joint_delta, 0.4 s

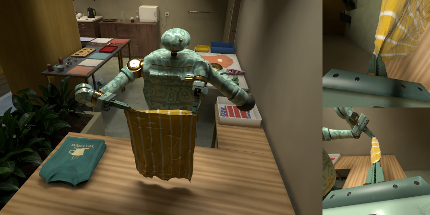R joints 60 37 -22 88 147 -98 -30, 510 -156 1289, 4 97 -23, 98 1 21, 2. L joints 82 34 -47 123 104 -139 26, 499 148 1292, 74 -9 -67, -67 -1 -74, 3. Torso joints 415. Base. Camera 1331 146 1801, -85 -15 -51, -17 99 0

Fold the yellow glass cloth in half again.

R538476485429505472485498 L469470535455457500442502 T499 B500500500
